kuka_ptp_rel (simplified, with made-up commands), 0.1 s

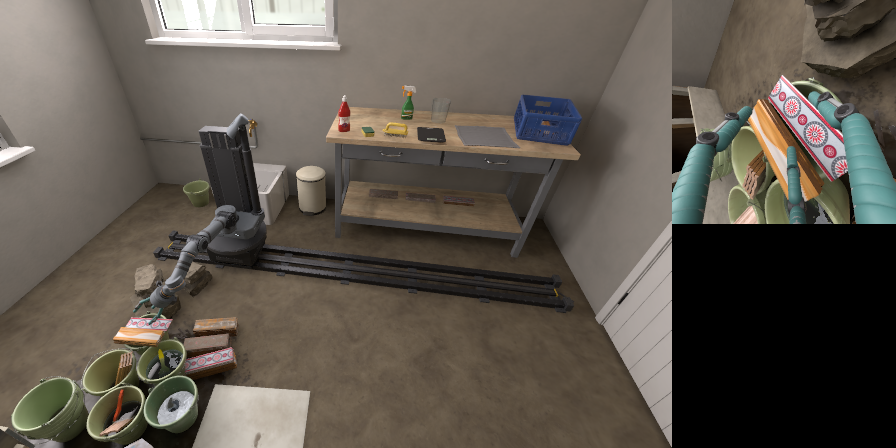R joints -29 33 73 43 -70 66 -80, 767 -167 267, 21 -68 -70, -96 -2 -26, 98. Torso joints 121. Base. Camera 1664 1014 1704, -78 -13 -61, -17 99 0

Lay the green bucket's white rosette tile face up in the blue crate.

PTP_REL {A1 0.19, A2 -0.14, A3 0.40, A4 -0.20, A5 -0.04, A6 -0.18, A7 0.19}
